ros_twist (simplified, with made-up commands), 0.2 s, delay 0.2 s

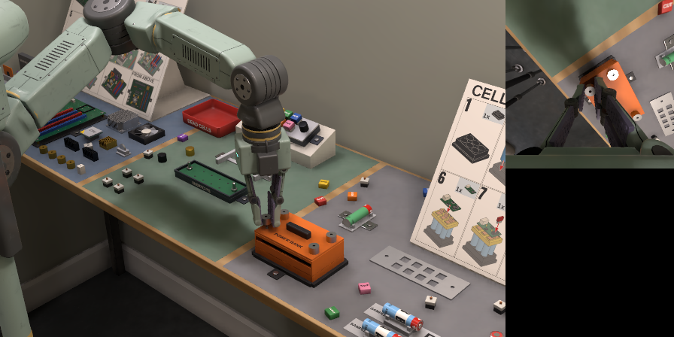R 443 -414 84, 0 0 -100, 60 -80 0, 15. Base. Camera -648 -953 856, 78 40 -49, 43 -90 -5

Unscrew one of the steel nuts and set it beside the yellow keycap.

twist: {linear: {x: 0.163, y: 0.026, z: 0.019}, angular: {x: -0.01, y: -0.01, z: -1.90}}
gripper: {position: 0.008}
cmd_vel: {linear: {x: 0.000, y: 0.000}, angular: {z: 0.00}}
